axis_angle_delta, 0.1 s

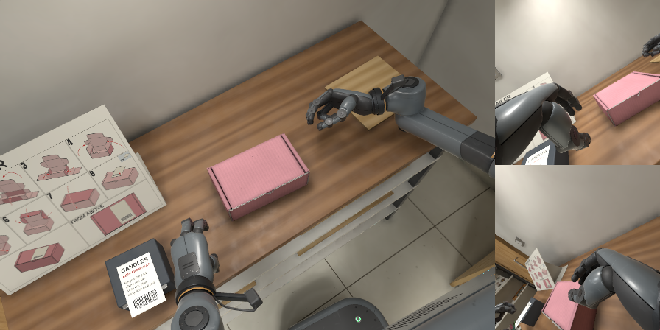R 561 -118 140, -27 95 -15, 96 26 -12, 15, tips 17 32 124, 25 62 125, 6 66 124, -13 40 67. L 401 236 151, 36 -19 -91, -93 1 -37, 46, tips 17 -16 123, 26 -78 125, 6 -78 125, -13 -40 66. Base. Camera 158 202 858, 46 -15 -88, -43 -90 -7

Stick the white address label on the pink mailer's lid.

right position: 0.0 0.0 0.0; rotation: 0.99 0.11 0.07 0.1; gripper: 1.5; thumb: 0.0 -0.2 -0.1; index: 0.0 0.0 0.0; middle: 0.0 -0.4 0.0; ring: 0.0 0.0 -0.1
left position: -1.8 3.7 0.1; rotation: -0.30 -0.95 -0.11 4.6; gripper: 4.6; thumb: 0.0 0.0 0.0; index: 0.0 0.1 0.0; middle: 0.0 0.0 0.0; ring: 0.0 0.0 0.0
base: 0.0 0.0 0.0
